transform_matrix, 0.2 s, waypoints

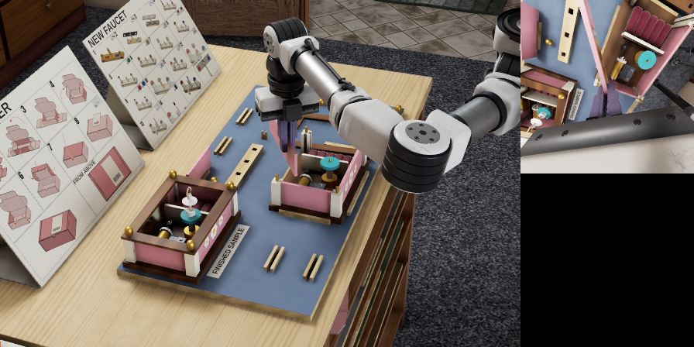R 623 191 152, -1 0 -100, -69 -73 1, 4. Base. Camera -72 1401 1060, 44 -69 -57, -86 -52 -2
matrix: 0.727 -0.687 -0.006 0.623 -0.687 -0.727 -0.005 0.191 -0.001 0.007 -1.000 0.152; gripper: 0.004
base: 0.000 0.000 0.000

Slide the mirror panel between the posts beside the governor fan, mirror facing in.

matrix: 0.456 -0.890 0.002 0.633 -0.890 -0.456 -0.001 0.174 0.001 -0.001 -1.000 0.151; gripper: 0.000
